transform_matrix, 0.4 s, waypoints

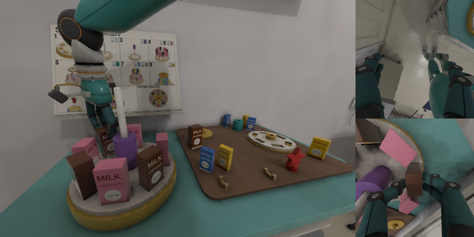R 562 -64 122, 15 -3 -99, 94 32 14, 25, tips 0 -22 145, 12 19 147, -12 20 146. L 312 325 322, 0 0 -100, 0 -100 0, 126, tips 0 75 145, 12 -74 147, -12 -74 147. Base. Head -35 18. Camera 184 -53 262, 78 -54 -31, -57 -82 0
right matrix: -0.312 0.937 0.155 0.562 0.946 0.321 -0.035 -0.064 -0.082 0.136 -0.987 0.122; gripper: 0.025; thumb: 0.000 -0.022 0.145; index: 0.012 0.019 0.147; middle: -0.012 0.020 0.146
left matrix: 1.000 0.002 0.003 0.312 0.002 -1.000 -0.001 0.325 0.003 0.001 -1.000 0.322; gripper: 0.126; thumb: 0.000 0.075 0.145; index: 0.012 -0.074 0.147; middle: -0.012 -0.074 0.147
base: 0.000 0.000 0.000
head: -0.607 0.314

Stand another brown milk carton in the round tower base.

right matrix: -0.316 0.944 0.093 0.563 0.947 0.320 -0.022 -0.063 -0.050 0.082 -0.995 0.120; gripper: 0.010; thumb: 0.000 -0.008 0.140; index: 0.012 0.008 0.143; middle: -0.012 0.009 0.143
left matrix: 1.000 0.002 0.019 0.313 0.002 -1.000 -0.004 0.325 0.019 0.004 -1.000 0.322
head: -0.605 0.314
